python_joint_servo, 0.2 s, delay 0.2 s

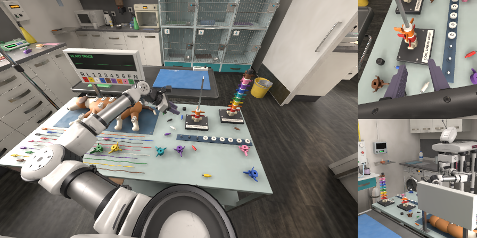R joints -79 89 86 105 57 62 50, 740 71 160, 25 -66 -70, -93 -36 0, 39. Torso joints 632. Base. Camera 250 8 604, 69 7 -72, 10 -100 0
arm.servo_j([-1.372, 1.555, 1.493, 1.831, 0.992, 1.088, 0.865])
arm.gripper.move(0.039)
torso.move(0.632)
base.move(0.000, 0.000, 0.000)

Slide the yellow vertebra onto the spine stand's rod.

arm.servo_j([-1.470, 1.479, 1.471, 1.662, 0.910, 1.402, 1.239])
